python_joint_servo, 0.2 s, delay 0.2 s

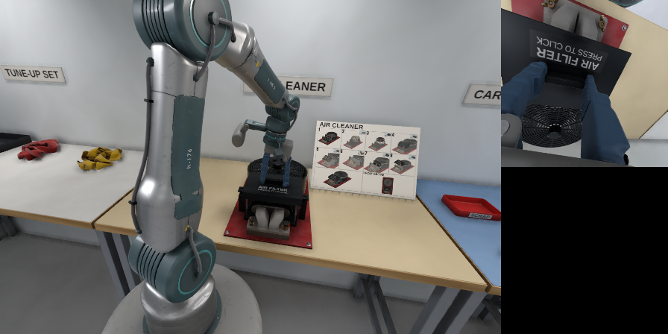R joints 52 6 118 10 59 -29, 309 -294 153, 8 13 -99, 46 88 15, 59. Torso joints 108. Base. Camera -322 -41 536, 85 -27 -45, -29 -96 2
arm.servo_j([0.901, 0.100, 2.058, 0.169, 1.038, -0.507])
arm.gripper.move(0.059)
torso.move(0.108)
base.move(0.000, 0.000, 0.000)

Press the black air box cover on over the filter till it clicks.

arm.servo_j([0.900, 0.110, 2.072, 0.170, 1.013, -0.510])
arm.gripper.move(0.050)
